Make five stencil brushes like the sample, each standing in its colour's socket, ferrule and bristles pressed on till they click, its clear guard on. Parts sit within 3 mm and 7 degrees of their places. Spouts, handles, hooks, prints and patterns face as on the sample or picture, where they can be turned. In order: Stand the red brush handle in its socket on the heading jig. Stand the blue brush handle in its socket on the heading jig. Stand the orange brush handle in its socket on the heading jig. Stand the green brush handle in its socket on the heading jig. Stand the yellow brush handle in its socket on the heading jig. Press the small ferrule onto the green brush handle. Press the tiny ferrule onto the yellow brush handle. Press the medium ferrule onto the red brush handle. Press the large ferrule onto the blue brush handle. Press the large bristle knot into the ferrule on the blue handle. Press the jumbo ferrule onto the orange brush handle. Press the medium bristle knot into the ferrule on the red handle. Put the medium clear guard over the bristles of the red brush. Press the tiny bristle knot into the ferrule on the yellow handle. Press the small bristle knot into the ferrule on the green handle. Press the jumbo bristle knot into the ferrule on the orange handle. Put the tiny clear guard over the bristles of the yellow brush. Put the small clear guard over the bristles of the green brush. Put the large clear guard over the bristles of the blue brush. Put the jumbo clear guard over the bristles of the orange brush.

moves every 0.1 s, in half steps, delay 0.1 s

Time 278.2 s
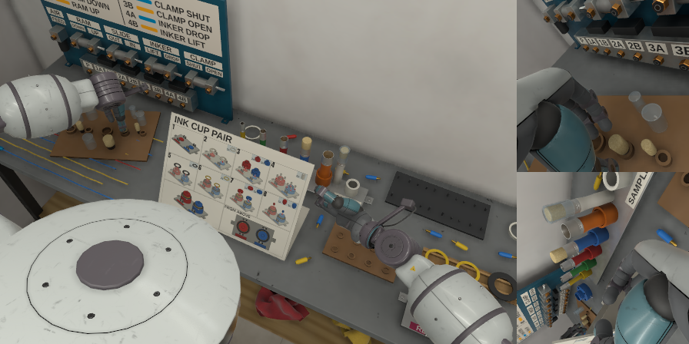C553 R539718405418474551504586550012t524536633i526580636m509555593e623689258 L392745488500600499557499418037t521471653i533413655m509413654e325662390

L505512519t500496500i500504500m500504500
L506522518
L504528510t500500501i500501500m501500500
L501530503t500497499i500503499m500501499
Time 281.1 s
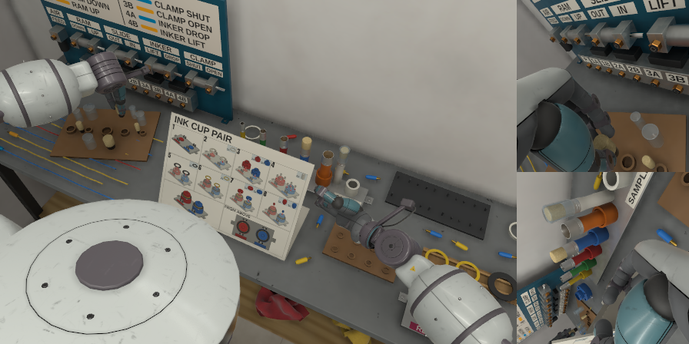C553 R539718405418474551504586550012t524536633i526580636m509555593e623689258 L400728489500600500552500415015t522460653i534425655m509424654e327660392

L598472474499522502500e528484536
L605476472499524502500e536480539
L607476471500524500500e536482537
L608478470498524499500e539480540
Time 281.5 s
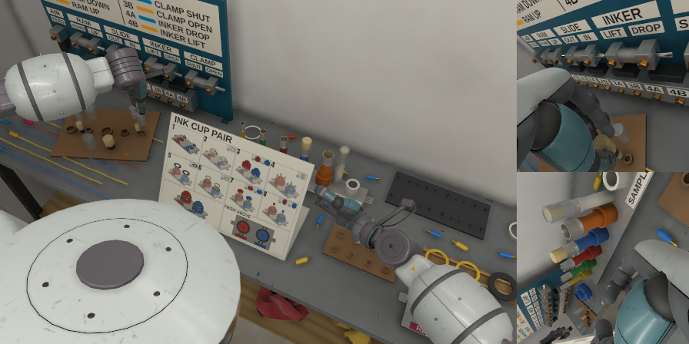C553 R539718405418474551504586550012t524536633i526580636m509555593e623689258 L420722484499600500538501408015t522460653i534425655m509424654e334657400

L608476470499524497500
L607474471499524497500
L606476471498524499500
L606476471500524500500
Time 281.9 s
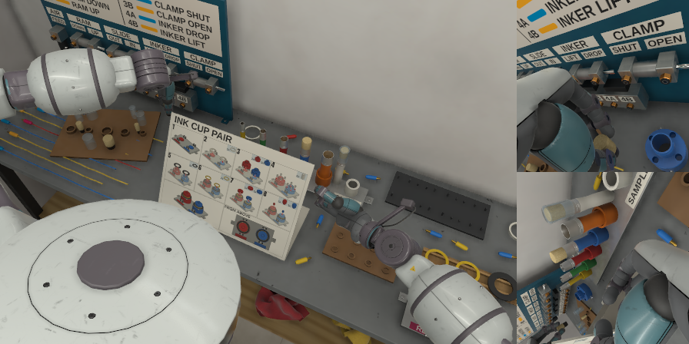C553 R539718405418474551504586550012t524536633i526580636m509555593e623689258 L443717477499600500522500402015t522460653i534425655m509424654e343653408

L607478471500524500500e558476542
L607476471500524500500e559474540
L607474471500524500500e566474539
L606474471499524497500e563480535
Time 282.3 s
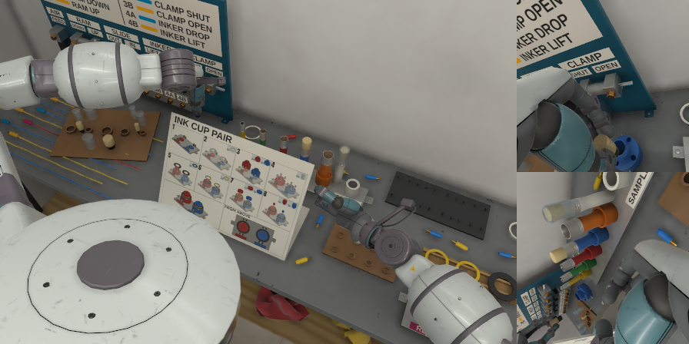C553 R539719405418474551504587550012t524536633i526580636m509555593e623689258 L468711471498600500503500400015t522460653i534425655m509424654e357648417

L607474471499524497500e566476534
L606480471498524499500e573476533
L607474471500524500500e574478531
L608474470501524498500e573480528
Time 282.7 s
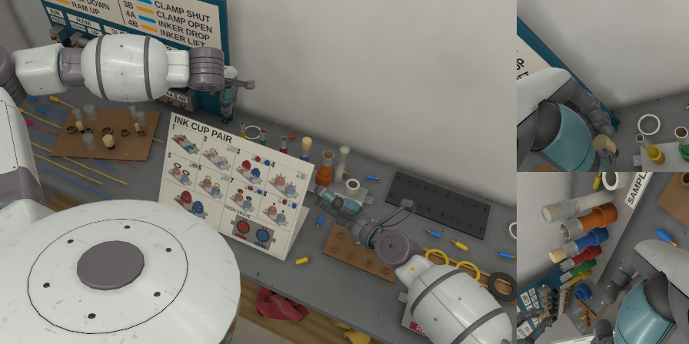C553 R539718405418474551504586550012t524536633i526580636m509555593e623689258 L490706465499600500485500401015t522460653i534425655m509424654e372643424

L604478470501524498500e574482525
L596480473500522500500e571482521
L588484476500520500500e568488518
L574508479501516498500e557500515
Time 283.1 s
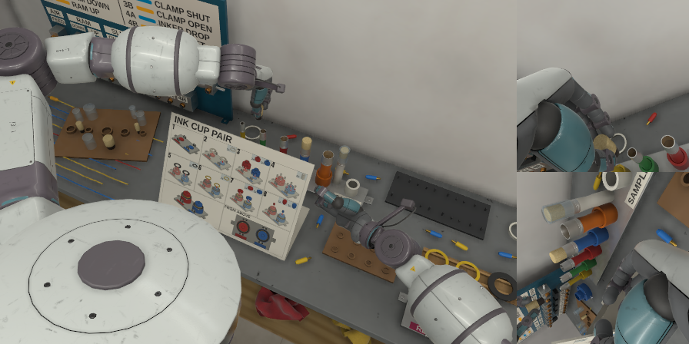C553 R539718405418474551504586550012t524536633i526580636m509555593e623689258 L508702460498600500471500404015t522460653i534425655m509424654e387639429

L559532484499514497500i499506498e545510512
L534556491e528520510
L512566498501504498500e510528506
L500558500e505526504
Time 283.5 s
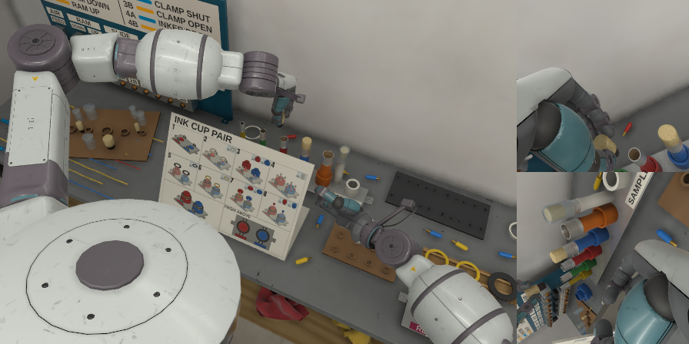C553 R539719405418474551504587550012t524536633i526580636m509555593e623689258 L519712457499600500463499407015t522460653i534426655m509424654e394643431

L498540499
L498522499
L500506500
hold
